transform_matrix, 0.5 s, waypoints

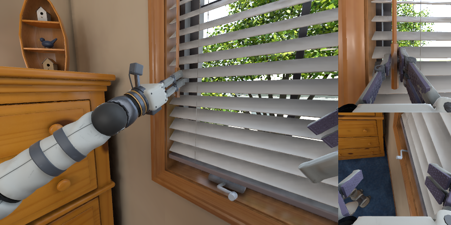R 320 -233 1130, 60 32 -73, 58 -81 12, 120. L 596 -72 1245, 62 -68 39, -74 -68 0, 16. Camera 142 -9 1220, 98 -10 -17, -10 -100 0
right matrix: 0.553 0.576 0.603 0.320 0.494 -0.809 0.319 -0.233 0.671 0.121 -0.731 1.130; gripper: 0.120
left matrix: -0.262 -0.736 0.625 0.596 0.285 -0.677 -0.678 -0.072 0.922 0.001 0.387 1.245; gripper: 0.016

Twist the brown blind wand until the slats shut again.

right matrix: 0.553 0.576 0.603 0.321 0.494 -0.809 0.319 -0.233 0.671 0.121 -0.731 1.130
left matrix: -0.353 -0.417 0.838 0.595 0.166 -0.909 -0.383 -0.076 0.921 0.004 0.390 1.245; gripper: 0.011
